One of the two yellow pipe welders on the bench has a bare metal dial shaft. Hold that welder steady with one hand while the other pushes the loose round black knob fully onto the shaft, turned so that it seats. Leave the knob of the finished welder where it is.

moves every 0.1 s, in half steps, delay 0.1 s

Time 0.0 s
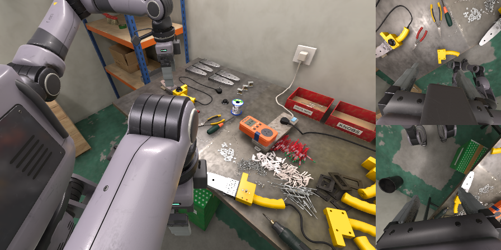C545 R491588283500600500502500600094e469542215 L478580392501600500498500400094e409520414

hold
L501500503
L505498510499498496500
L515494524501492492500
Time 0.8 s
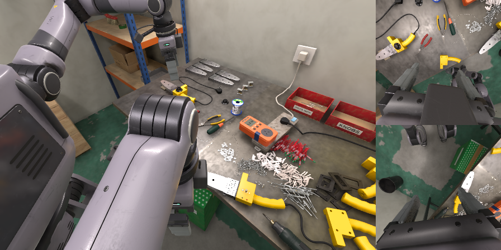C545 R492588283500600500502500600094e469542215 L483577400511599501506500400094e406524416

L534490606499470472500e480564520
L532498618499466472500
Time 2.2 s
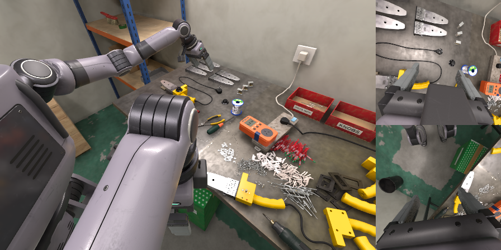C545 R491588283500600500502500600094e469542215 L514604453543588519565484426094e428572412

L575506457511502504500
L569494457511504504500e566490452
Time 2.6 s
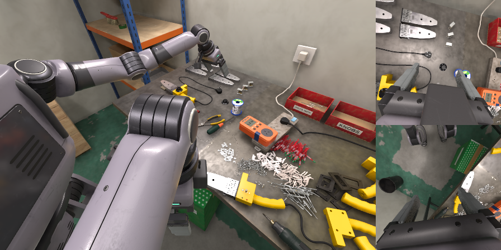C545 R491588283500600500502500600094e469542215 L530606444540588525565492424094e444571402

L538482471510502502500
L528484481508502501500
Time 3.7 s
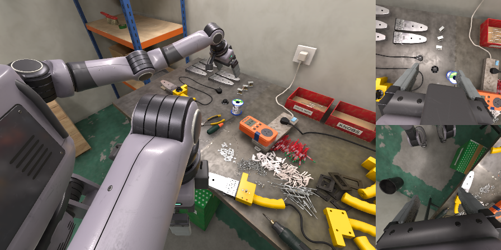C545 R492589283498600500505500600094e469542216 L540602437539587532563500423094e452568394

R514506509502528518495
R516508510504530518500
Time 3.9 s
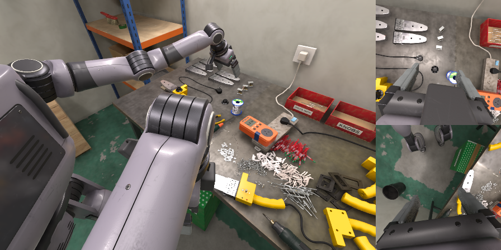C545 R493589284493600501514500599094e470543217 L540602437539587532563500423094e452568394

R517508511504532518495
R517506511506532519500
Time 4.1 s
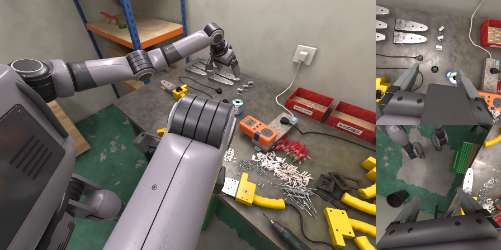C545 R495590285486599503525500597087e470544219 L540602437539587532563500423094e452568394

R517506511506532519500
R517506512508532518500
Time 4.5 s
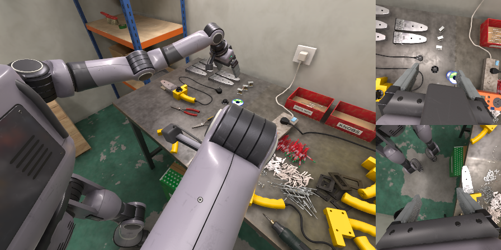C545 R499591287475596513547500588083e470547223 L540602437539587532563500423094e452568394

R519506513511532517500
R519506513512532515500
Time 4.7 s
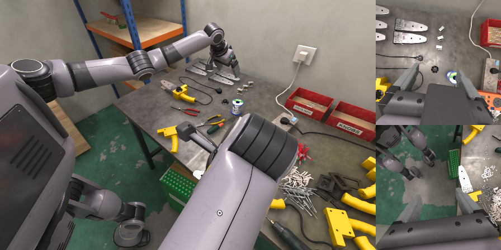C545 R501592289471594520557500582083e470549223 L540602437539587532563500423094e452568394

R521506514512532515495
R521504512514532514500
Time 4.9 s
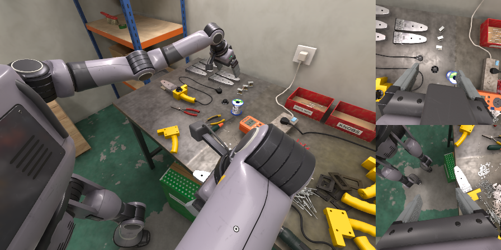C545 R503592290469591527566500575078e470550224 L540602437539587532563500423094e452568394

R522504515514532514500
R523504513515532512500
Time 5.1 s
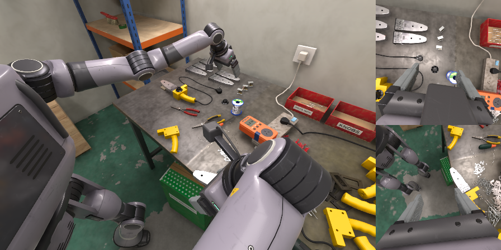C545 R505593291468588536575500566078e470552223 L540602437539587531563500423094e452568394

R522504515517532512496
R523504513517532511500
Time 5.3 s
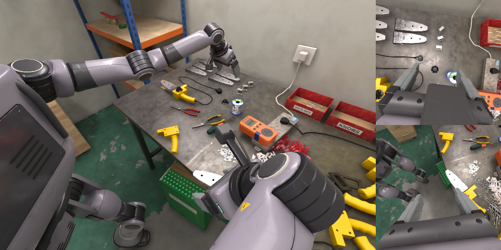C545 R507593293469584544582500557074e470554223 L540602437539587531563500423094e452568394

R525504513518532509500
R525504513518532509500
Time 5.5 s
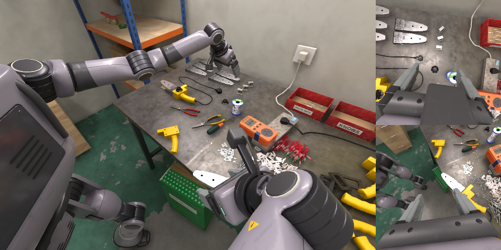C545 R510594294471580553588500547074e470556221 L540602437539587531563500423094e452568394

R526504511518532509500
R527502514519532507500
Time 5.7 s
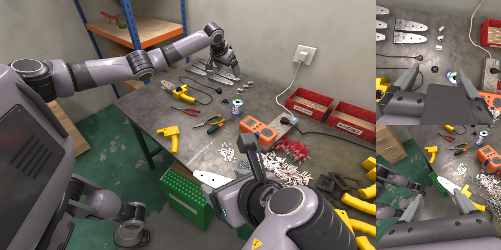C545 R512594296476575561593500537074e470559218 L540602437539587531563500423094e452568394

R528502512519534505500
R528504512520534503500
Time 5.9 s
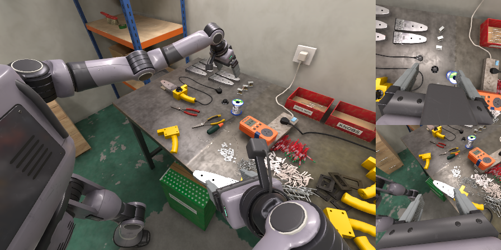C545 R515595297482570569597500525074e469561216 L540602437539587531563500423094e452568394

R528504510518532502500
R528502512518532502500
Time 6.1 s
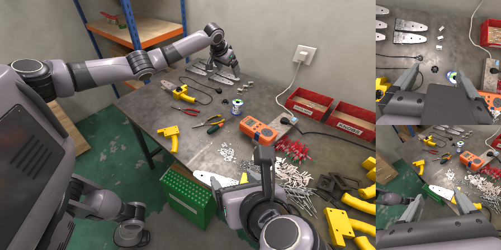C545 R518595298490565575599500513074e468565212 L540602437539587531563500423094e452568394

R528502512521532501500
R528504510522532499500
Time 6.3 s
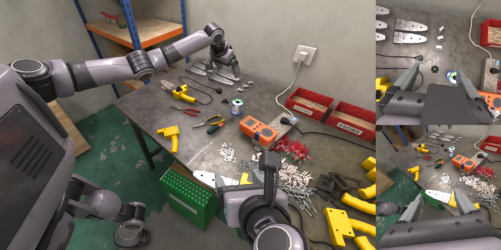C545 R521595300499560580600500502074e467567210 L540602437539587531563500423094e452568394

R529504508520532499500
R529504508518532498500
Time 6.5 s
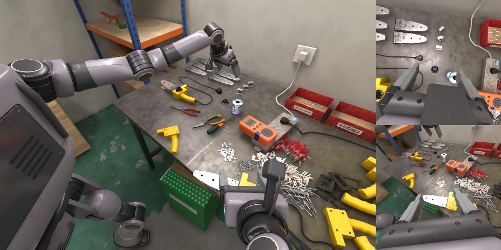C545 R524596301508553584600500490074e466571207 L540602437539587531563500423094e452568394

R529504508518532496500
R529504508518532496500
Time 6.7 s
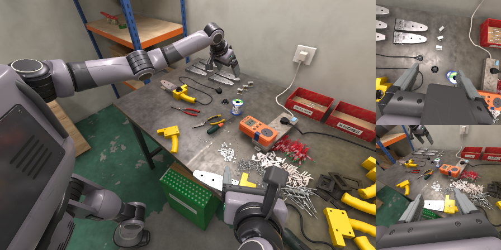C545 R527596302519548586598500479074e465573205 L540602437539587531563500423094e452568394

R528504506517530495500
R522502504513524494500
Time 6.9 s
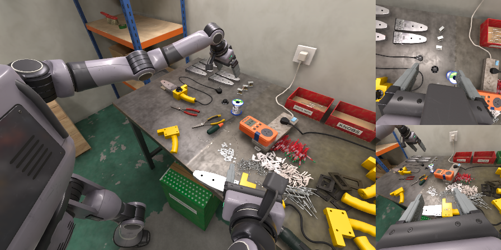C545 R530597302529541586595500467074e464575204 L540602437539587531563500423094e452568394

R516502504510518495500
R509500503508512496500
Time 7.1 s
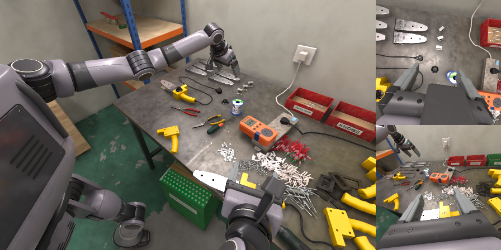C545 R532597303537537585592500460074e463576203 L540602437539587531563500423094e452568394

hold
R503500499
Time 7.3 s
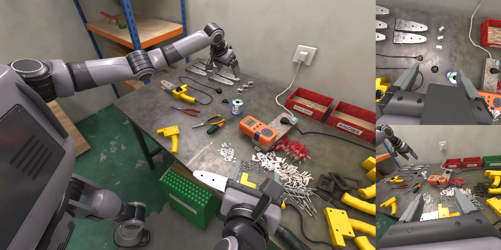C545 R533597303541534585590500457074e463577203 L540602437539587531563500423094e452568394

hold
hold
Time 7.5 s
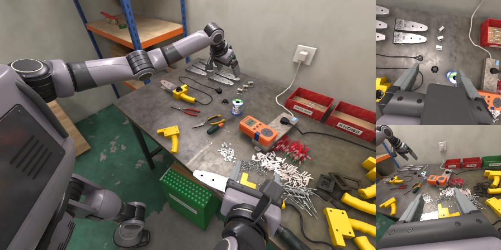C545 R533597303541534584590500456074e463577203 L540602437539587532563500423094e452568394

hold
R500502500 L500502500
R500510500e501506498 L500512500e500512500
R500524500e501520498 L500526500e500526500
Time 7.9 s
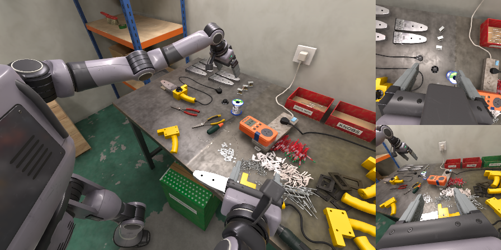C545 R533597303541534585590500457074e463577203 L540602437539587532563500423094e452568394

R500540500e501536498 L500540500e500538500
R500552500e497546501 L502548501e500546500
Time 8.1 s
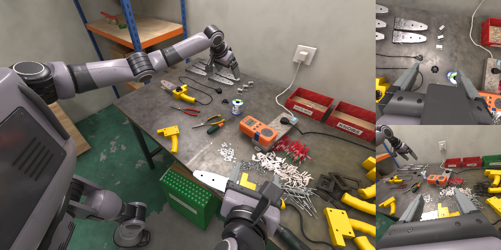C545 R533599303541534585590500457074e463579203 L540605437539587532563500423094e452571394

R500554500e497550501 L500552500e500548500
R500550500e499548502 L500550500e500548500
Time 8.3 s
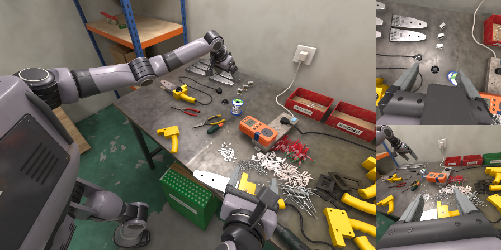C545 R533605303541534585590500457074e463584203 L540610437539587532563500423094e452575394

R500544500e500546500 L500546500e500546500
R500544500e500546500 L500544500e500546500
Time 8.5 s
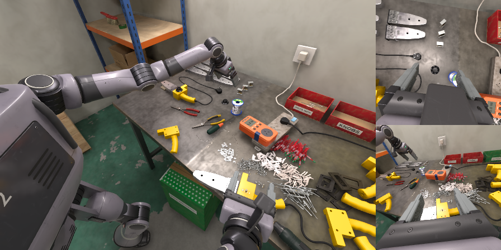C545 R533610303541534585590500457074e463589203 L540615437539587532563500423094e452580394

R500544500e500544500 L500544500e500546500
R500544500e500544500 L500544500e500544500
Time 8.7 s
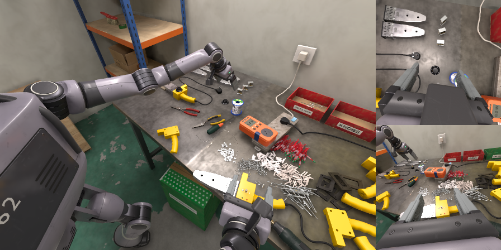C545 R533615303541534585590500457074e463594203 L540620437539587532563500423094e452585394

R500544500e500544500 L500546500e500544500
R500544500e500544500 L500544500e500544500
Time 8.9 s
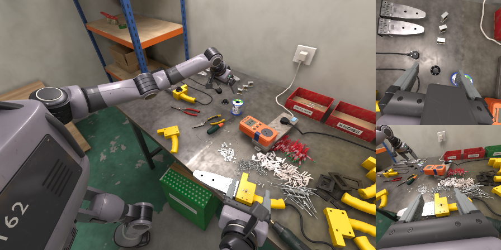C545 R533620303541534585590500457074e463599203 L540625437539587531563500423094e452590394

R500538500e501540498 L500538500e500542500
R500528500e503532499 L500528500e500536500
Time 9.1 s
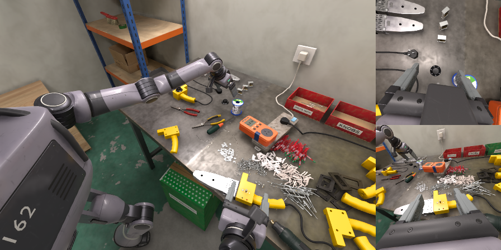C545 R533624303541534585590500457074e463603203 L540630437539587532563500423094e452595394

R500514500
R500504500
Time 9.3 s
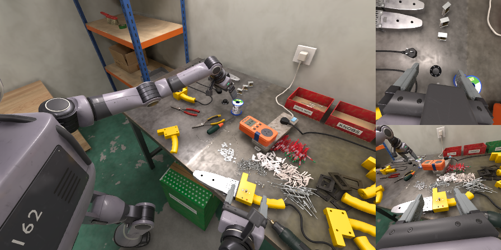C545 R533628303541534585590500457074e463607203 L540633437539587531563500423094e452599394

hold
hold
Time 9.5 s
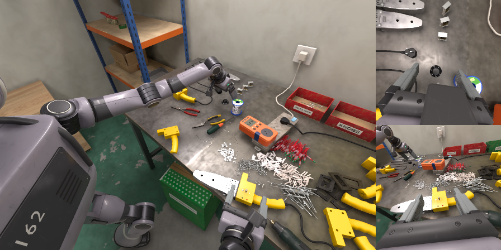C545 R533628303541534585590500457074e463607203 L540633437539587532563500423094e452599394

hold
R501510504502502501495 L500506500500500500489
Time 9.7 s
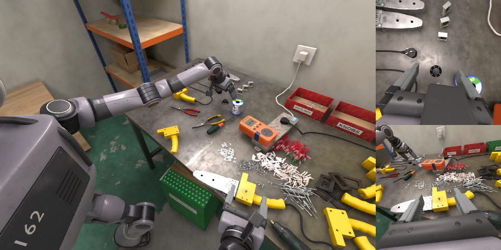C545 R533628303541534585590500457074e463607203 L540633437539587532563500423094e452599394

R499520508502502501490 L501510503500500500467
R498532510 L501516503
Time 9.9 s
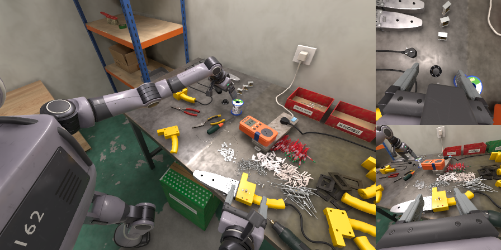C545 R533628303541534585590500456074e463608203 L540633437539587532563500423094e452599394

R501536509 L501516503500502500460
R502534507 L501520504500502500481
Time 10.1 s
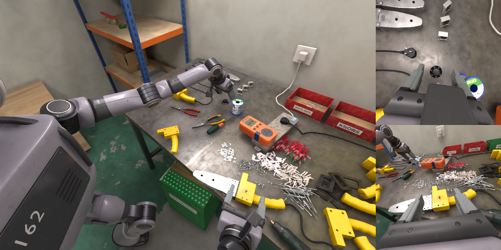C545 R533632304541534584590500456074e463610204 L540635438539587532563500423061e452599394

R501528503 L502520505500500500493
R500520500 L501524503
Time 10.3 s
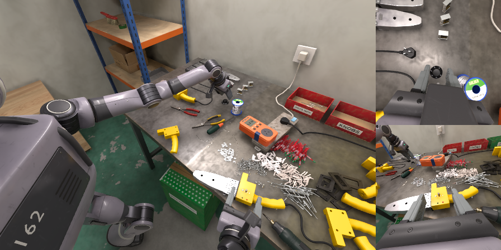C545 R533635305541534584590500456064e462612206 L540637438539587531563500422042e452600394

R501514498 L501526503
L499526502
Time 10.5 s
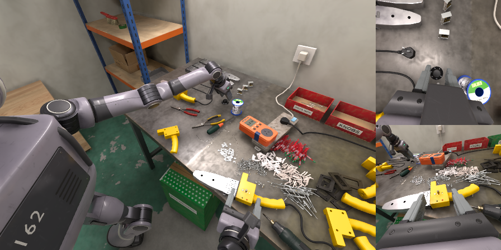C545 R533638305541534585590500456064e461614206 L540639438539587531563500422038e453600393

L500520500
hold
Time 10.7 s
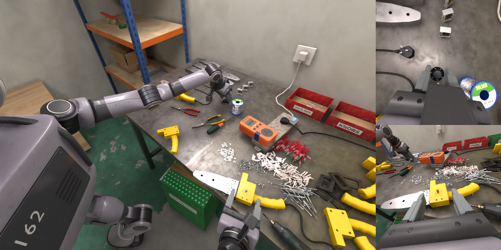C545 R533639305541534584590500456064e461614206 L540642439539587531563500422038e453601393

L500504500
hold
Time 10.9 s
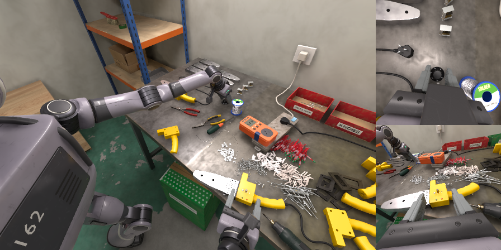C545 R533639305541534584590500456064e461614206 L540643439539587531563500422038e453601393

R500500500500500500460 L500500500500500500462
R500500500500500500460
R500500500500500500460
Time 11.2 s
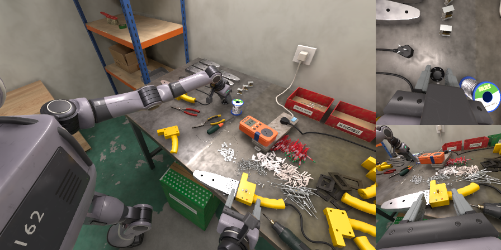C545 R533638305541534584590500456064e461614206 L540643439539587531563500422038e453601393

hold
hold
